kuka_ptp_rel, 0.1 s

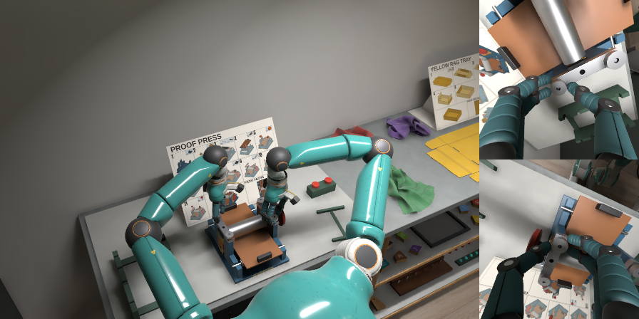R joints 151 81 -95 124 -58 89 144, 385 -178 164, 1 -1 -100, -30 96 -1, 24, tips 0 -21 145, 12 20 146, -12 20 146. L joints 132 36 -69 81 -74 103 -141, 490 -30 163, 0 0 -100, -79 61 0, 24, tips 0 21 145, 12 -20 147, -12 -20 146. Torso joints 376. Base. Camera -372 443 1177, 65 -42 -63, -54 -84 0

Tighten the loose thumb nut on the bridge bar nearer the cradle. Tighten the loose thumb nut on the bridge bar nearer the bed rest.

R: PTP_REL {A1 -1.87, A2 -0.05, A3 2.36, A4 -0.03, A5 -0.48, A6 0.91, A7 -12.33}
R: GRIP(35.2)
L: PTP_REL {A1 0.60, A2 -0.06, A3 -0.97, A4 -0.23, A5 0.61, A6 -0.57, A7 12.75}
L: GRIP(34.5)
